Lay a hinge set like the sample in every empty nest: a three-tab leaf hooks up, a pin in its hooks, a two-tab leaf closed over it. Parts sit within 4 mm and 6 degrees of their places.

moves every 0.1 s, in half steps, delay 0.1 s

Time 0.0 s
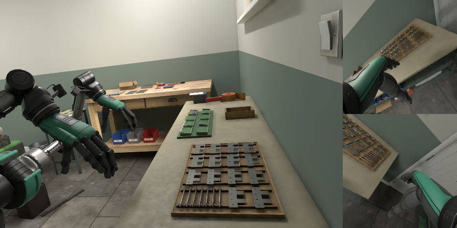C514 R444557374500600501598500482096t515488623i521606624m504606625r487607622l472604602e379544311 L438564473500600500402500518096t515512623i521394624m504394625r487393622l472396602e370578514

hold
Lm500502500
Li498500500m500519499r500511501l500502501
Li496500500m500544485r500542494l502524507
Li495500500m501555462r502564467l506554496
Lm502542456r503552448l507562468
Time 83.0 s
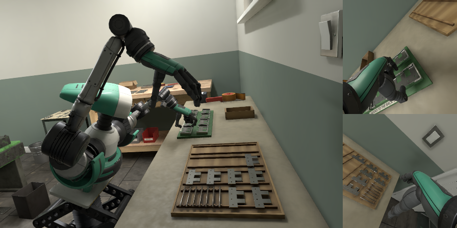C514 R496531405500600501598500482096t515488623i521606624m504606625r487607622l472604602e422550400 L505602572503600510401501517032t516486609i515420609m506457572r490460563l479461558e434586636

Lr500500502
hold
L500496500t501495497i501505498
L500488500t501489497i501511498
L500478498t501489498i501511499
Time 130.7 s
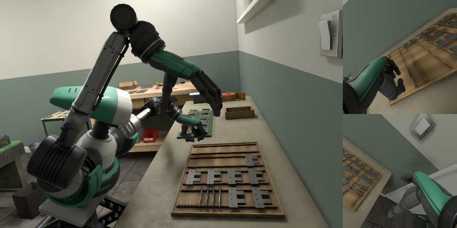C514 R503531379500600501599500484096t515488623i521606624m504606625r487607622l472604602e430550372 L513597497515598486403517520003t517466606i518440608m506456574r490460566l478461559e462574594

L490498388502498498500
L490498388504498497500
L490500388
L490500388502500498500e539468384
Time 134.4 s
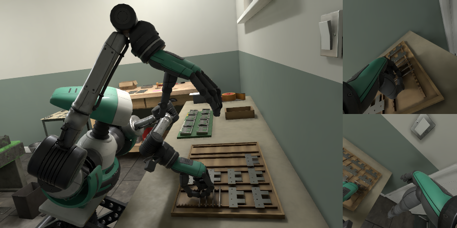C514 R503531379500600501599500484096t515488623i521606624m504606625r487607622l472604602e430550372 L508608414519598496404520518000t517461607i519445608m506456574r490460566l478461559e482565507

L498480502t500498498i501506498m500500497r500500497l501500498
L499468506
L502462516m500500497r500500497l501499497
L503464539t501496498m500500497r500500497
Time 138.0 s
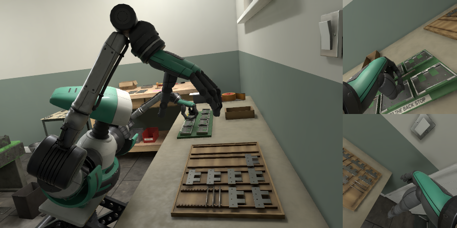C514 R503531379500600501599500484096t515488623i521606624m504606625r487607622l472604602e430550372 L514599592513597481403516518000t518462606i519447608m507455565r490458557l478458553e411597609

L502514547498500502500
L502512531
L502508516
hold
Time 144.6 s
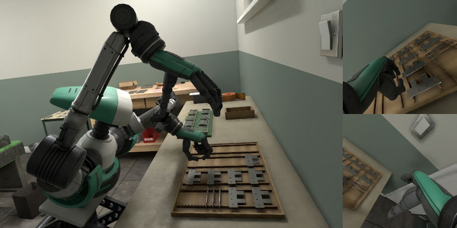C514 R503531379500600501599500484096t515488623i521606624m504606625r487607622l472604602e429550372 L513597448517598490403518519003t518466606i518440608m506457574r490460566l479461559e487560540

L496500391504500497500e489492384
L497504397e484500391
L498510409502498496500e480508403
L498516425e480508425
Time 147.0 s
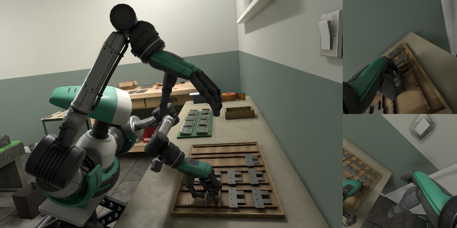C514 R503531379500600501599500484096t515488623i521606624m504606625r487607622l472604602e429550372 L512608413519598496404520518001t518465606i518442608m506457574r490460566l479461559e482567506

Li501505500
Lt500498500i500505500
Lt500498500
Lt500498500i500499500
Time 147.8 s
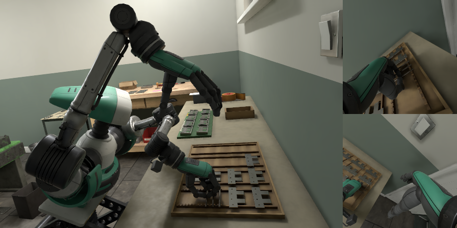C514 R503531379500600501599500484096t515488623i521606624m504606625r487607622l472604602e429549372 L513608413519598496404520518000t518462606i519446608m506456572r490460564l479461558e482567506

L498494500m500500497r500500497
L498486500m500500497r500500497l501499498
L498474504m500500497l500500498
L501464508t500497498i500504498m500500497r500500497l500500498
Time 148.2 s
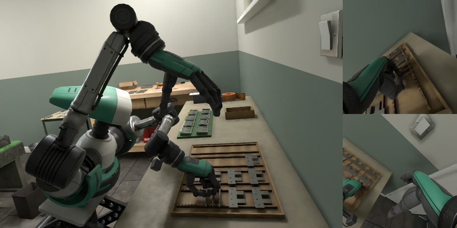C514 R503531378500600501599500484096t515488623i521606624m504606625r487607622l472604602e429549372 L512606413519598496404520518000t518462606i519447608m506457569r490460561l479460555e482566506

L504460529
L507462553m500500497r500499498l500499498
L510474580e526486580
L513486601498500502500e525490600
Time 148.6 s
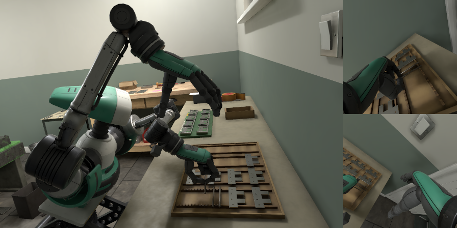C514 R503531378500600501599500484096t515488623i521606624m504606625r487607622l472604602e429549372 L513599421519598496404520518000t518462606i519447608m506456566r490460559l479460553e484564511

L514494611i501504498m500499499r500499499l500499499e522496612
L514496613498500502500e515504615
L514498613498500502500e507510616
L514500613e497512617
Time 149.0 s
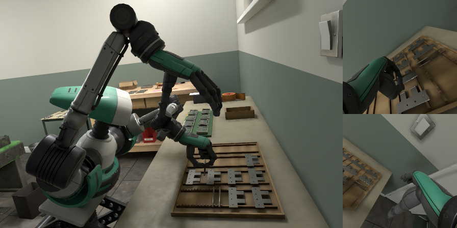C514 R503531379500600501599500484096t515488623i521606624m504606625r487607622l472604602e429550372 L516598447519598493404520518000t518462606i519447608m506456564r490459558l478459552e488564540

L514500613498500502500e487516615
L514498613498502504500e479522616
L516498613498502504500e469526611
L516502613e460528610
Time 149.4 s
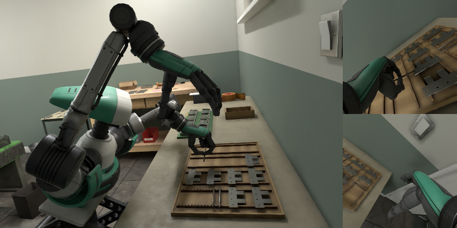C514 R503531379500600501599500484096t515488623i521606624m504606625r487607622l472604602e429549372 L519597468518598491404519518000t518462606i519447608m506456564r490459558l478459552e485566559

L514500611498500502500e448524606
L514498611496500501500
L514498611
L516498611498500502500
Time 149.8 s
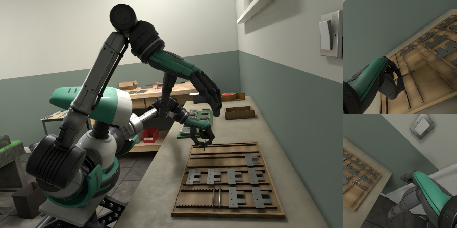C514 R503531379500600501599500484096t515488623i521606624m504606625r487607622l472604602e429550372 L522598492517598489403519518000t518462606i519447608m506456564r490459558l478459552e475573582

L516500611498500504500
L514498611496500503500
L514498611
L516498611498500502500
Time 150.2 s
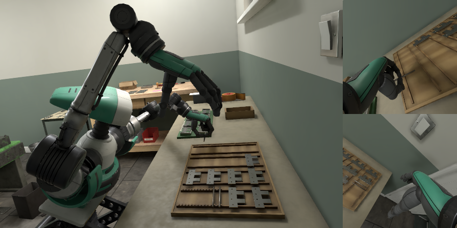C514 R503531379500600501599500484096t515488623i521606624m504606625r487607622l472604602e429550372 L525598518515598486403517518000t518462606i519447608m506456564r490459558l478459552e454582601

L516498611496502501500
L516498611
L516498611498500502500
L516498611498500502500
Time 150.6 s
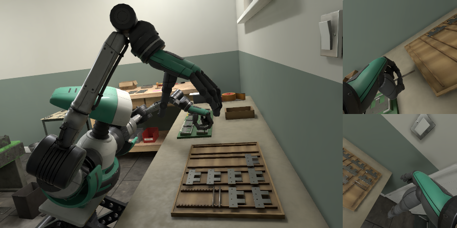C514 R503531379500600501599500484096t515488623i521606624m504606625r487607622l472604602e429550372 L528598542514598483403517518000t518462606i519447608m506456564r490459558l478459552e438586607

L515502601
L513508588498500502500
L509512572498500502500
L507514557498500500500e479510505
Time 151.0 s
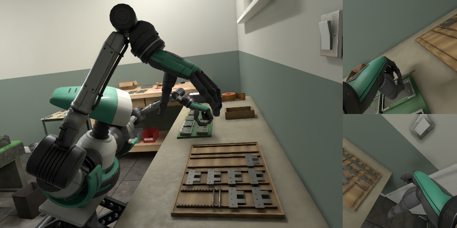C514 R503531379500600501599500484096t515488623i521606624m504606625r487607622l472604602e429550372 L530599560513597482403516518000t518462606i519447608m506456564r490459558l478459552e431588609

L505514539498500500500e487510504
L503510523e494508501
L501504510
L499502504
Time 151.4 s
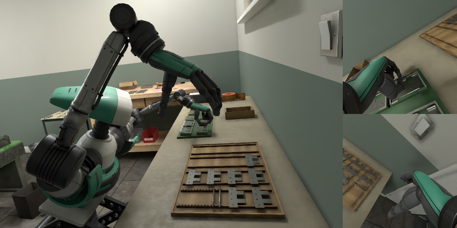C514 R503531379500600501599500484096t515488623i521606624m504606625r487607622l472604602e429550372 L530602567512597480403516519000t518462606i519447608m506456564r490459558l478459552e427590609

hold
hold
L496502499502496500500
L492506499504494501500
L492510499504494501500
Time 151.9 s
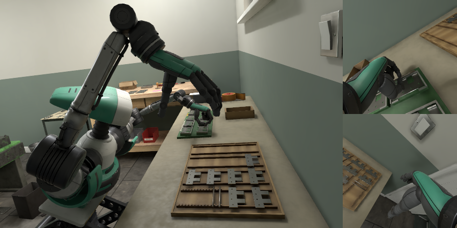C514 R503531379500600501599500484096t515488623i521606624m504606625r487607622l472604602e429550372 L530602567513597481403516517000t518462606i519447608m506456564r490459558l478459552e427590609

L494512499504496501500
L496512501
L498512502
L498512500
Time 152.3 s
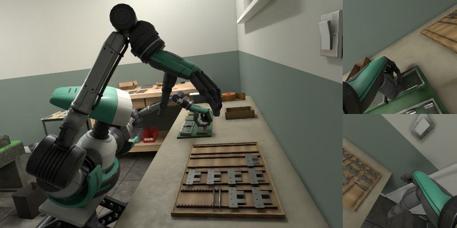C514 R503531379500600501599500484096t515488623i521606624m504606625r487607622l472604602e429550372 L529605568513598484402515515000t518462606i519447608m506456564r490459558l478459552e425590609

L498508500
L500504500t501496498r500499499
hold
hold
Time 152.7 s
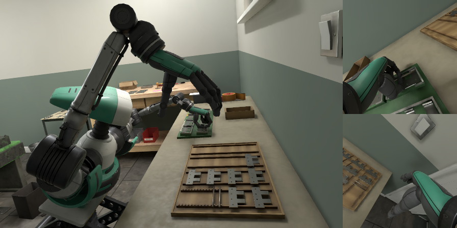C514 R503531379500600501599500484096t515488623i521606624m504606625r487607622l472604602e429550372 L529606568513598484402515515000t518462606i519447608m506456564r490458558l478459552e425590609

hold
Lt501498499i500502499
Lt499500500i500501500
Lt500501500i500499500
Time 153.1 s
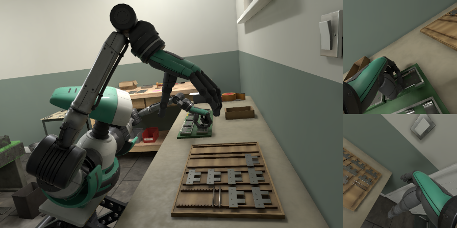C514 R503531379500600501599500484096t515488623i521606624m504606625r487607622l472604602e429550372 L529606568513598484402515515000t518462606i519447608m506456564r490458557l478459552e425590609

Lt500502500i500498500
Lt500503500i500497500
Lt500505500i499493500m500500502r500501502l500500501
Lt500503500m500501505l500500503
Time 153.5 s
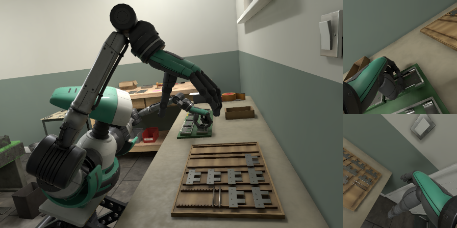C514 R503531379500600501599500484096t515488623i521606624m504606625r487607622l472604602e429550372 L529606567513598484402515515000t518464606i519445608m506456564r490458557l478459552e425590609

Lt500501500m500501507r500501506l500501503
Li500499500m500501507r500501505l500500503
Lm500500505r500501503l501502504
L502498498r500500502
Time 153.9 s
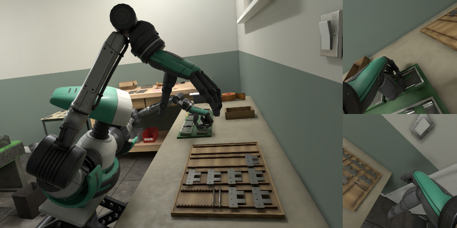C514 R503531379500600501599500484096t515488623i521606624m504606625r487607622l472604602e429550372 L529606567513598484402515515003t518466606i518439608m506457571r490459562l478459555e425590609

L508498497r500500502l501501503
L512500498m500500501
L510500497r500500502
L506500499l500500501
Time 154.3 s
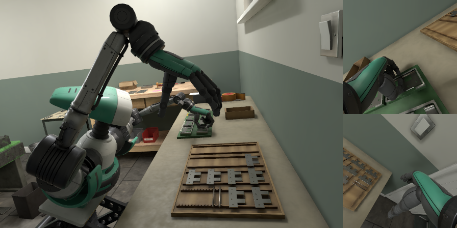C514 R503531379500600501599500484096t515488623i521606624m504606625r487607622l472604602e429550372 L531606567513598484402515515003t518466606i518439608m506457574r490460565l479461559e427590609

L502498500
L500494500
L500486500
L500478498
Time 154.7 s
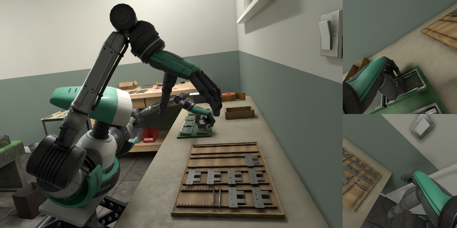C514 R503531379500600501599500484096t515488623i521606624m504606625r487607622l472604602e429550372 L532606567513598484402515515003t518466606i518439608m506457574r490460566l479461560e428589609

L499468494
L497464477
L494466453
L491476426
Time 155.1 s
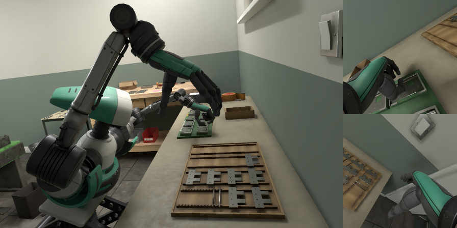C514 R503531379500600501599500484096t515488623i521606624m504606625r487607622l472604602e429550372 L531599564513598484402515515003t518466606i518439608m506457574r490460566l479461560e431588609

L488486404500500498500
L486494391502500498500
L486498387
L486500387502500500500
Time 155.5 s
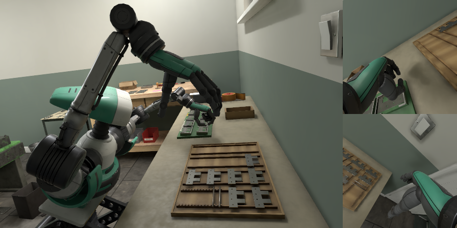C514 R503531379500600501599500484096t515488623i521606624m504606625r487607622l472604602e429550372 L529596543514598485402516515003t518466606i518439608m506457574r490460566l479461560e442586606

L486500387502500498500e570474473
L486500389e573470463
L486498389502502498500e574470457
L486502389e578470446
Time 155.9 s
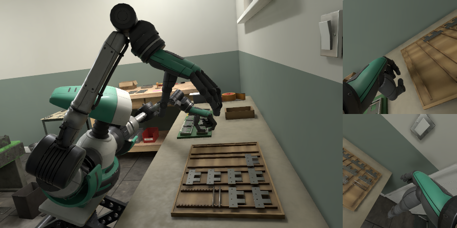C514 R503531379500600501599500484096t515488623i521606624m504606625r487607622l472604602e429549372 L528596522515598486403517515003t518466606i518439608m506457574r490460566l479461560e453581601

L488498390502500498500e579470434
L486498389502500498500e578472423
L486500387502500498500e573470417
L488500390502500498500e564466409
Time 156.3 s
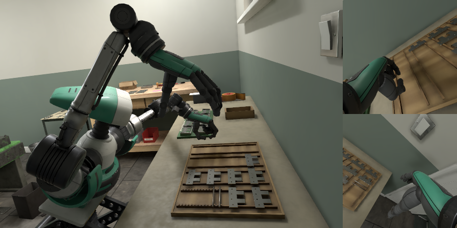C514 R503531379500600501599500484096t515488623i521606624m504606625r487607622l472604602e429550372 L525596495515598488403517516003t518466606i518439608m506457574r490460566l479461560e474573583

L488500390504500499500
L486498389
L486500387502502498500
L486500387502502496500e532478393
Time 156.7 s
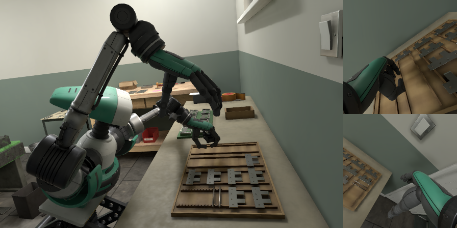C514 R503531379500600501599500484096t515488623i521606624m504606625r487607622l472604602e429550372 L523596471516598491403517516003t518466606i518439608m506457574r490460566l479461560e485568562

L486500387502500496500e521474388
L486498389e512480389
L486498389502500498500e504486388
L488500390e497492387
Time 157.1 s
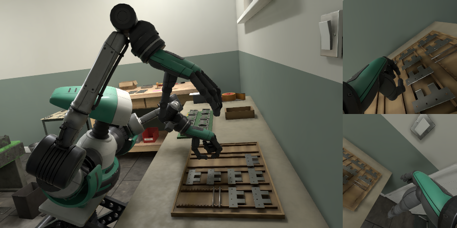C514 R503531379500600501599500484096t515488623i521606624m504606625r487607622l472604602e429550372 L520596447517598493403518516003t518466606i518439608m506457574r490460566l479461560e488564537

L488500388501502496500e488494388
L490504394501502496500e481500395
L490510408e478506404
L491516426500500498500e479510427
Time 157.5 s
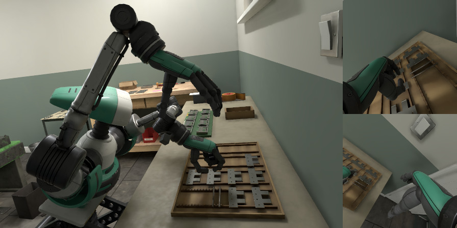C514 R503532378500600501599500484096t515488623i521606624m504606625r487607622l472604602e429550372 L518597424518598495403519517003t518466606i518439608m506457574r490460566l479461560e485564515

L493522445500500498500e483514443
L497524461502500498500e487514462
L499518476e491508477
L498510488
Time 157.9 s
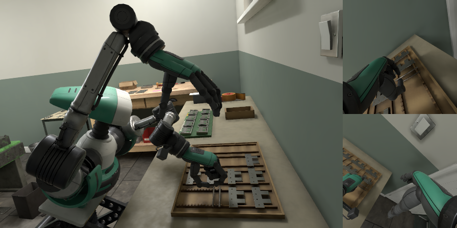C514 R503531379500600501599500484096t515488623i521606624m504606625r487607622l472604602e429549372 L517602413519598497403519518003t518466606i518439608m506457574r490460566l479461560e482566505

L499504496
hold
hold
hold
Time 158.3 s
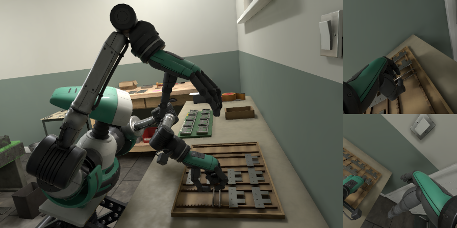C514 R503531379500600501599500484096t515488623i521606624m504606625r487607622l472604602e429550372 L517603412519598496404520517003t518466606i518439608m506457574r490460566l479461560e482566505

L500512502
L502522502
L502524502
L500518502
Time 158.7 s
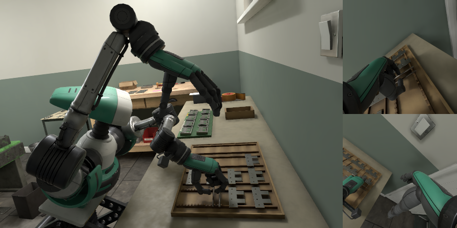C514 R503531379500600501599500484096t515488623i521606624m504606625r487607622l472604602e429550372 L517606413519598496404520518003t518466606i518439608m506457574r490460566l479461560e482568505

L500512502
L500508500
hold
Li499500500
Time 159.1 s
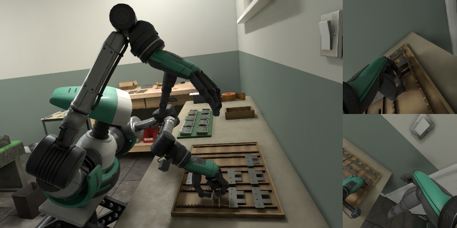C514 R503531379500600501599500484096t515488623i521606624m504606625r487607622l472604602e429550372 L517608413520598496404520517003t518466606i519440607m506457574r490460566l479461560e483569505

hold
hold
hold
Lt500496500i500503501
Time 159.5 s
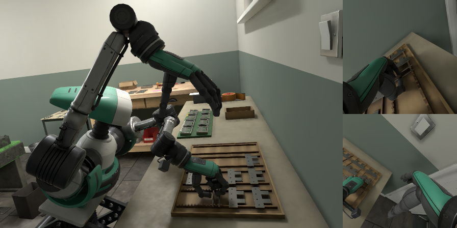C514 R503531379500600501599500484096t515488623i521606624m504606625r487607622l472604602e429550372 L517608413520598496404520517003t518466606i518440607m506457574r490460566l479461560e483569505

hold
Li500504501
Lt500498500i501504500
Lt500498500i501504501
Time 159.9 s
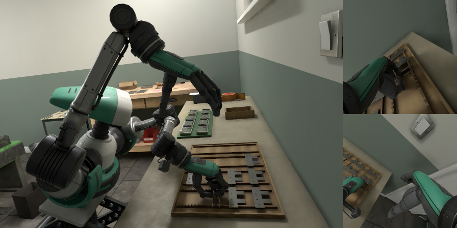C514 R503531379500600501599500484096t515488623i521606624m504606625r487607622l472604602e429550372 L517608413520598496404520517000t518462606i519445607m506457574r490460566l479461560e483569505

Li501504500
Lt500502500i499500500
Lt500499498i500502498m500500498r500500498l500500498
Lm500500497r500500497
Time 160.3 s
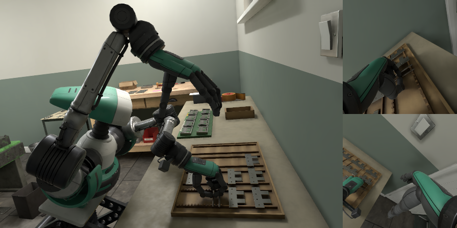C514 R503531379500600501599500484096t515488623i521606624m504606625r487607622l472604602e429550372 L517608413520598496404520517000t518463606i519447607m506457574r490460566l479461559e483569505

Lt500496498i500503499m500500497l501500497
L498496500m500500497r500500497
L500488500m500500497r500500497l501499497
L500474502m500500497
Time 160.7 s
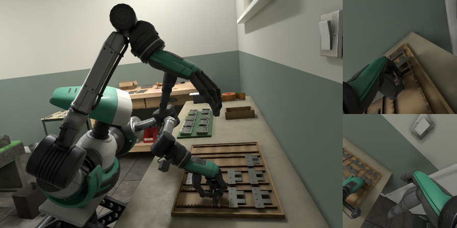C514 R503531379500600501599500484096t515488623i521606624m504606625r487607622l472604602e429550372 L517608413519598496404520518000t517462605i519447608m507457570r491460562l479461556e483569505

L499464506i501504498m500500497r499500497l500500498
L499460524t501497499m500500497l500500498
L498462544e510474546
L499470572498500500500m500499498r500499498l500499498e521474573
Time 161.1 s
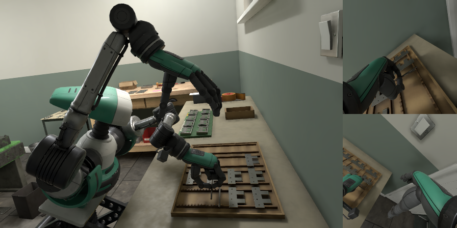C514 R503531378500600501599500484096t515488623i521606624m504606625r487607622l472604602e429550372 L517600417520598496404520518000t518462606i519447608m507457566r490460559l479460554e483565510

L496482594
L496492606498500502500
L496496608
L496498608500500502500t500497499m500500499r500498500e510502612
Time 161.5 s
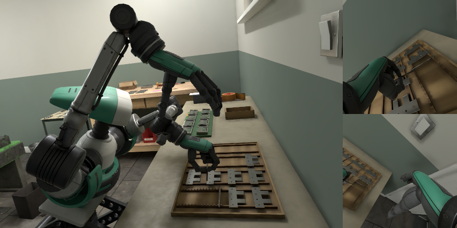C514 R503531379500600501599500484096t515488623i521606624m504606625r487607622l472604602e429550372 L516597438520598494404520517000t518462606i519447608m507456565r490459558l479459552e488564531

L494500608500502502500e500502611
L494500608498500504500e492508612
L496500608498500504500e484514611
L496500608
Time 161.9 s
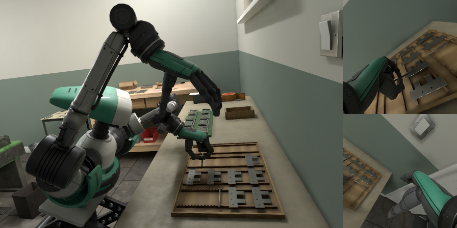C514 R503531379500600501599500484096t515488623i521606624m504606625r487607622l472604602e429550372 L515597458519598492404520517000t518462606i519447608m507456564r490457558l479459552e487564549

L496500608498502502500
L496500608
L496498608498500504500e446528606
L496498608498500504500e432526602
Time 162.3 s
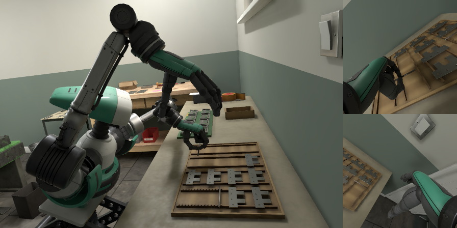C514 R503531379500600501599500484096t515488623i521606624m504606625r487607622l472604602e429550372 L514597481518598490404520518000t518462606i519447608m507456564r490457558l479459552e480570572

L496498606e425530595
L496498606498500502500e414534590
L496500606498500504500
L496498606498502502500
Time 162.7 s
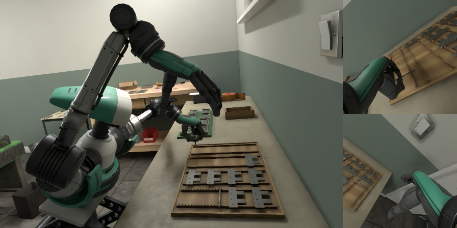C514 R503531379500600501599500484096t515488623i521606624m504606625r487607622l472604602e429549372 L513597507516598487403518518000t518462606i519447608m507456564r490457558l479459552e459578597

L496500606498502502500
L496498606496500501500
L496498606
L496498606498500502500
